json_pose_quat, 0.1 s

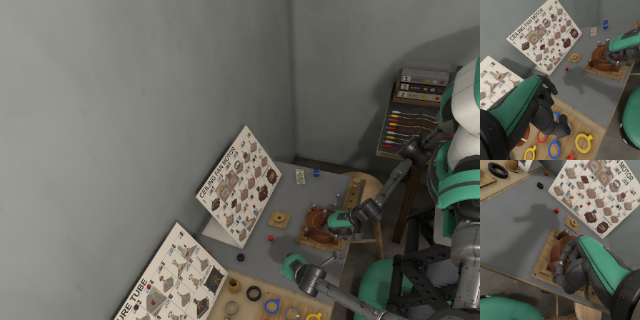R 348 72 59, -1 0 -100, 100 -9 -1, 2, tips 18 35 106, 18 60 108, 6 44 64, -10 41 58, -22 40 52. L 400 320 188, -11 -14 -98, -82 58 1, 31, tips 16 -15 107, 16 -78 108, 6 -44 75, -10 -40 66, -22 -39 59. Base. Camera 238 836 1235, 37 -62 -70, -91 -39 -13
{"right": {"position": [0.348, 0.072, 0.059], "rotation": [0.003, -0.737, -0.676, 0.002], "gripper": 0.002, "thumb": [0.018, 0.035, 0.106], "index": [0.018, 0.060, 0.108], "middle": [0.006, 0.044, 0.064], "ring": [-0.010, 0.041, 0.058], "little": [-0.022, 0.040, 0.052]}, "left": {"position": [0.400, 0.320, 0.188], "rotation": [0.081, 0.458, -0.884, 0.037], "gripper": 0.031, "thumb": [0.016, -0.015, 0.107], "index": [0.016, -0.078, 0.108], "middle": [0.006, -0.044, 0.075], "ring": [-0.010, -0.040, 0.066], "little": [-0.022, -0.039, 0.059]}, "base": [0.000, 0.000, 0.000]}

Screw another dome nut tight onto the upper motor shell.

{"right": {"position": [0.349, 0.072, 0.059], "rotation": [0.005, -0.556, -0.831, 0.004], "gripper": 0.004, "thumb": [0.018, 0.034, 0.106], "index": [0.018, 0.061, 0.108], "middle": [0.006, 0.044, 0.063], "little": [-0.022, 0.040, 0.053]}, "left": {"position": [0.400, 0.319, 0.188], "thumb": [0.016, -0.015, 0.108], "little": [-0.021, -0.039, 0.059]}}
